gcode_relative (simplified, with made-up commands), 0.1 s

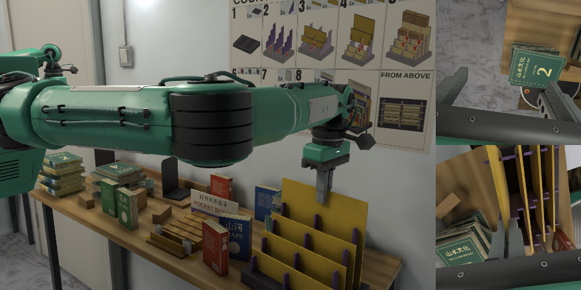R 535 -611 989, 0 1 -100, -100 9 0, 3. L 442 491 1096, 1 0 -100, 0 -100 0, 110. Base. Camera -147 -945 1283, 70 67 -24, 69 -73 -1

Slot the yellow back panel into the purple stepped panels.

T1 G91 G1 X0.3 Y0.5 Z0.4 A0.3 B-0.1 C0.0 S14.6
